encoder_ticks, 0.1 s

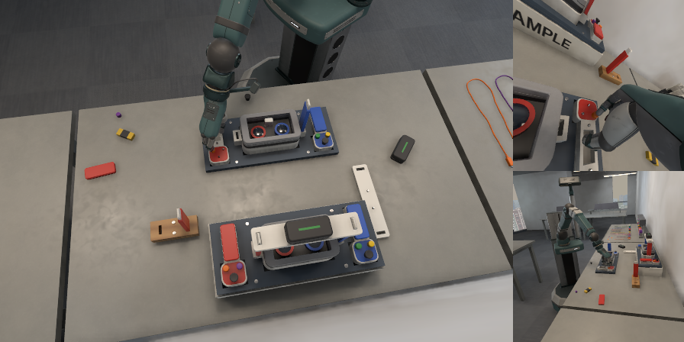R joints -26 34 97 14 -1, 607 278 60, -4 -4 -100, 89 45 -5, 27, tips 15 17 124, 15 76 124, 6 44 74. Torso joints 486. Base. Camera 806 658 826, -27 -28 -92, -77 64 3
1757,2435,3157,2212,2031,27,15,17,124,15,76,124,6,44,74,486,0,0,2048

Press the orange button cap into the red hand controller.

1758,2435,3135,2258,2029,28,15,17,124,16,78,126,7,44,74,486,0,0,2048
